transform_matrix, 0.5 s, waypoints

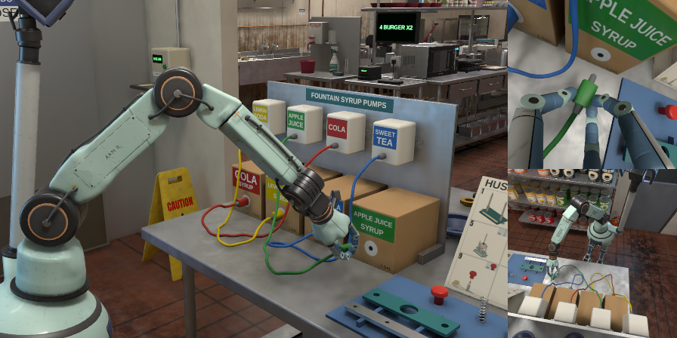R 631 -158 75, 60 10 -79, 15 -99 -2, 13, tips 0 -33 145, 4 2 146, -5 2 146. Camera -120 -1171 655, 42 86 -28, 90 -44 -1
matrix: 0.784 0.149 0.603 0.631 0.107 -0.989 0.105 -0.158 0.612 -0.017 -0.791 0.075; gripper: 0.013; thumb: 0.000 -0.033 0.145; index: 0.004 0.002 0.146; middle: -0.005 0.002 0.146

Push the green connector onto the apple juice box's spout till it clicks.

matrix: 0.744 0.258 0.616 0.671 0.194 -0.966 0.170 -0.159 0.639 -0.007 -0.769 0.057; gripper: 0.033; thumb: 0.000 -0.003 0.132; index: -0.031 -0.018 0.109; middle: 0.030 -0.018 0.110
